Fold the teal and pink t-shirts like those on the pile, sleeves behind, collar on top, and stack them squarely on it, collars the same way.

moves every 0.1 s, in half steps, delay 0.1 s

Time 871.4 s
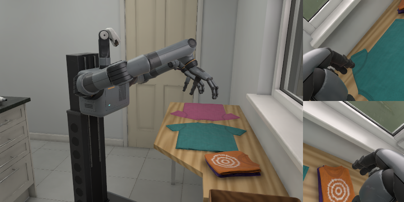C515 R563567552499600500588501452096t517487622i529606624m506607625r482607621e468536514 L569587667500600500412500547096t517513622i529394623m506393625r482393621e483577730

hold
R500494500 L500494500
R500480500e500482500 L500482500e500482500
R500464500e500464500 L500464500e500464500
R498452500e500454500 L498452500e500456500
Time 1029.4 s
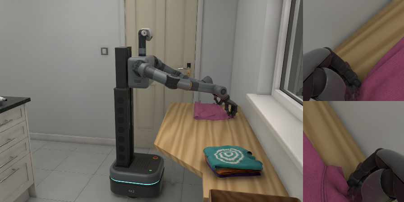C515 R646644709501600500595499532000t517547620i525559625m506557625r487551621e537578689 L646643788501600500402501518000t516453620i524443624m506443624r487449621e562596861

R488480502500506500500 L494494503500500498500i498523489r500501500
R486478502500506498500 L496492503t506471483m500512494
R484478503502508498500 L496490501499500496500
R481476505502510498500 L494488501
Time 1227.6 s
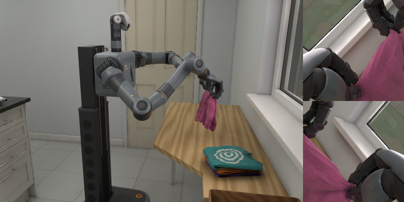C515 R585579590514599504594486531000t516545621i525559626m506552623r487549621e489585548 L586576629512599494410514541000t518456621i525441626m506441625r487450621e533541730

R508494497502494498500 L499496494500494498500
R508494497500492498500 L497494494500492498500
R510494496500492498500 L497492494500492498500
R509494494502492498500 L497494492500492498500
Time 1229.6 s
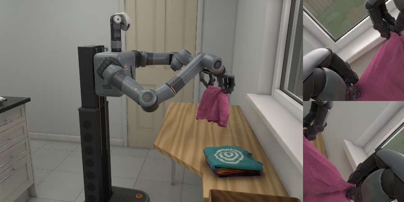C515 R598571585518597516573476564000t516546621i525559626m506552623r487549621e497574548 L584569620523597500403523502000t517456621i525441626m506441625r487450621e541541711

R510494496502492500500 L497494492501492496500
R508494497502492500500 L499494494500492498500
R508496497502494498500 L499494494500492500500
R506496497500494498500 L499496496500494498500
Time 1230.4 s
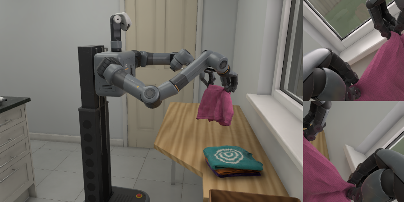C515 R601569584518597519567474570000t516546621i525559626m506552623r487549621e501570549 L584567618526597502404526493000t517456621i525441626m506441626r487450621e542541705

R500500500
hold
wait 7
R494500501500502500500 L496500503500502500500
R488502502500504502500 L493502505500504502500
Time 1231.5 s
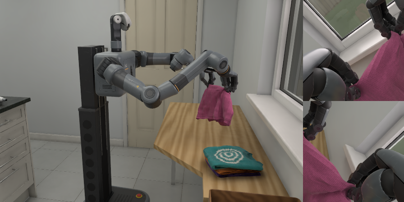C515 R601569584518597519567474570000t516546621i525559626m506552623r487549621e501570549 L584567618526597502404526493000t517456621i525441626m506441626r487450621e542541705

R484504503498506502500 L491502508500506502500
R483504505498508502500 L489504508498506502500e499494516
R481504505498508502500 L490506510499508504500
R479506506498508502500 L488504510501510504500
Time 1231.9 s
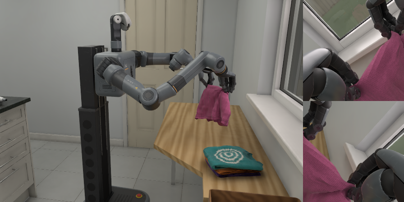C515 R598570584517597517570476567000t516546621i525559626m506552623r487549621e498572548 L583568619525597501403525497000t517456621i525441626m506441626r487450621e542540708

R478506504496510503500 L488504510501510504500
R476506504496510503500 L488506510501510504500
R475506506499510504500 L486506513501510504500
R473508507499512504500 L484506513499510504500
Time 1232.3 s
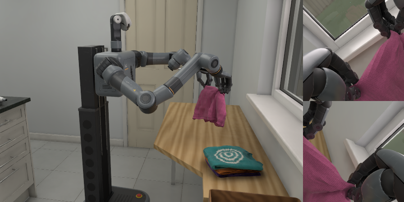C515 R593571585517598514575478562000t516546621i525559626m506552623r487549621e495576546 L580569621522598500402522504000t517456621i525441626m506441625r487450621e540540713

R471508507497512505500 L484508513499510506500
R468508505497512505500 L484508511501512506500
R466508506497512505500 L484508513501514506500
R467508508497512505500 L482508513501514506500
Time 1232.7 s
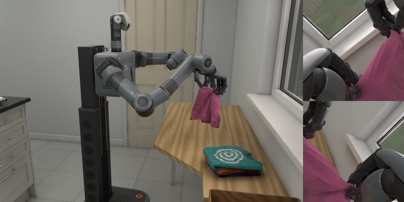C515 R587573586515598510581482555000t516546621i525559626m506552623r487549621e491580545 L576571623518598498402518512000t517456621i525441626m506441625r487450621e539541718

R465510508497512507500 L482508513501512506500
R465508508497514507500 L482508513501512506500
R465510508497514507500 L480508512501514506500
R465510508497512507500 L482508511501514506500
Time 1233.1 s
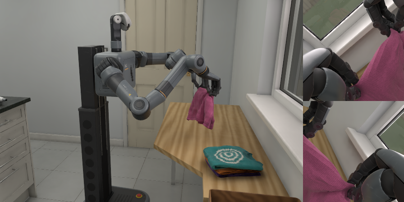C515 R579575588512599507587487547000t516546621i525559626m506552623r487549621e487583543 L572573626513599497403513522000t518456621i525441626m506441625r487450621e536541724

R463510508497512507500 L481510509501514506500
R463508508497512507500 L479510510501514508500
R463510506497512507500 L479508510503514508500
R463510508497510507500 L481508509503514506500
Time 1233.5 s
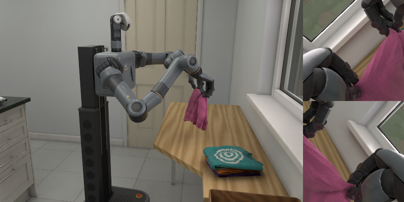C515 R571577589508600504592492539000t516546621i525559626m506552623r487549621e484585543 L568575628508600497406508533000t518456621i525441626m506441625r487450621e533541728

R465510508497510509500 L481508509501512506500
R467508508497510509500 L483508509501512508500e491490518
R467508508497510507500 L483510509503512508500
R465508508499510506500 L483508509503512506500
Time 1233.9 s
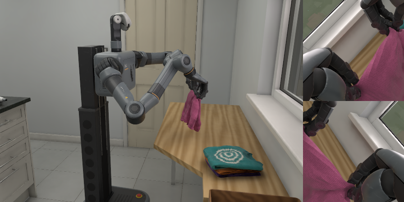C515 R563579591503600501595497531000t516546621i525559626m506552623r487549621e481587542 L564577630503600498409503542000t518456621i525441626m506441625r487450621e531541732

R466508506499508506500 L483508507503512506500
R469508507499508506500 L483508507503512506500
R471508507497508507500 L485506505503510506500
R473506507497508507500 L487506504503510504500
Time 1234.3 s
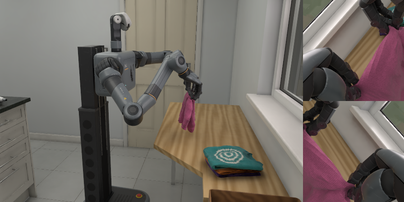C515 R556581592498600500597502525000t516546621i525559626m506552623r487549621e479589542 L560579632498600501413498550000t518456621i525441626m506441625r487450621e529540735

R477506506499506506500 L489504504503508504500
R477506506501504504500 L487506504503508504500
R478506504499506504500 L489504504503508504500
R480504503499506504500 L490504504503506504500
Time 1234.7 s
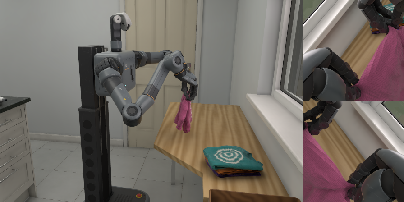C515 R550583594495600499598506520000t516546621i525559626m506552623r487549621e477590542 L557581632496600503417495556000t518456621i525441626m506441625r487450621e528540736

R482504503499504504500 L492504503503506504500
R486504502501502504500 L492504503
R492502501500502502500 L494502501500502502500
hold
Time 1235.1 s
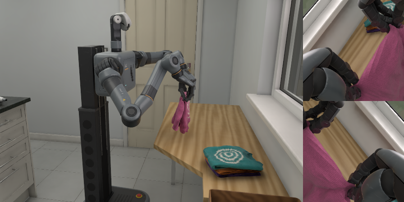C515 R546584594492600499598508517000t516546621i525559626m506552623r487549621e476591542 L555582633493600505419492559000t518456621i525441626m506441625r487450621e528539736

hold
hold
B498500501
B488500507
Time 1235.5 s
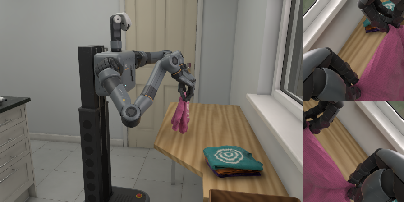C515 R546584594491600499598509516000t516546621i525559626m506552623r487549621e476591542 L554582633493600505420491559000t518456621i525441626m506441625r487450621e528539736

B472500516
B458499526
R485492509 L485492509 B452499530
B454499528
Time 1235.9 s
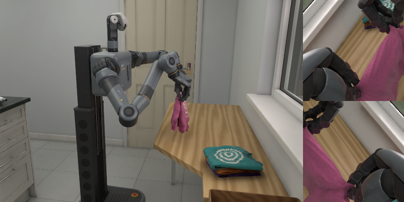C515 R539585600491600499597510520000t516546621i525559626m506552623r487549621e470591546 L546582639492600505418490556000t518456621i525441626m506441625r487450621e514539742

B463499521
R509506492 B479499512
hold
L511506494
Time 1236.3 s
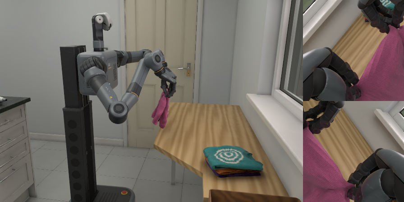C515 R523583613492600498596508527000t516546621i525559626m506552623r487549621e461591553 L527581652493600504414492550000t518456621i525441626m506441625r487450621e491539751

hold
hold
hold
hold
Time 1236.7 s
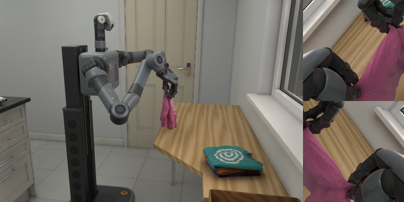C515 R525584611491600498596509526000t516546621i525559626m506552623r487549621e461591552 L529582650492600504414491550000t518456621i525441626m506441625r487450621e492539750

hold
hold
B500500500
hold
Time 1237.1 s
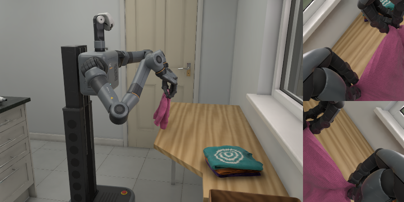C515 R524584611491600498596509526000t516546621i525559626m506552623r487549621e461591552 L529582650492600504414491550000t518456621i525441626m506441625r487450621e492539750

hold
hold
hold
hold
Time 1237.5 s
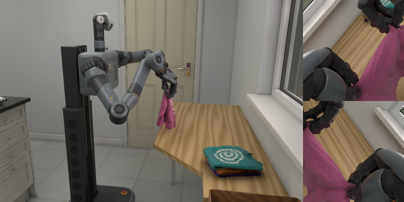C515 R524584611492600498596509526000t516546621i525559626m506552623r487549621e461591552 L529582651492600504414491550000t518456621i525441626m506441625r487450621e492539750

hold
hold
hold
hold
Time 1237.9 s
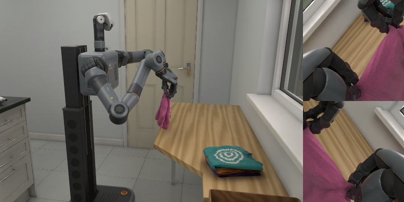C515 R524584611491600498596509526000t516546621i525559626m506552623r487549621e461591552 L529582651492600504414491550000t518456621i525441626m506441625r487450621e492539750

hold
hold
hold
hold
